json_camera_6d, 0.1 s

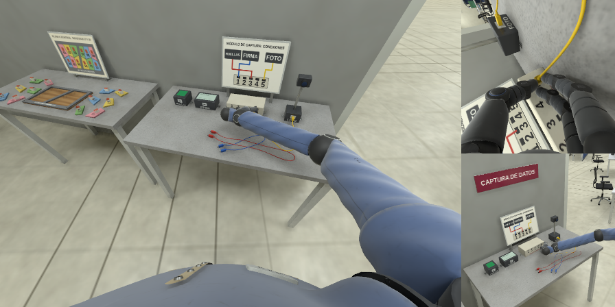R 159 -263 1108, 67 -17 72, -57 50 65, 0, tips 0 -11 177, 15 14 179, -15 6 177. Base. Camera 740, 0 -64 -77
{"arm": {"position": [0.159, -0.263, 1.108], "rotation": [0.469, 0.851, -0.236, -0.571, 0.497, 0.653], "gripper": 0.000, "thumb": [0.000, -0.011, 0.177], "index": [0.015, 0.014, 0.179], "middle": [-0.015, 0.006, 0.177]}, "base": [0.000, 0.000, 0.000]}

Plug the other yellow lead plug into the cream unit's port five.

{"arm": {"position": [0.158, -0.262, 1.111], "rotation": [0.479, 0.847, -0.230, -0.565, 0.498, 0.657], "gripper": 0.000, "thumb": [0.000, -0.008, 0.176], "index": [0.015, 0.009, 0.177], "middle": [-0.015, 0.007, 0.177]}, "base": [0.000, 0.000, 0.000]}
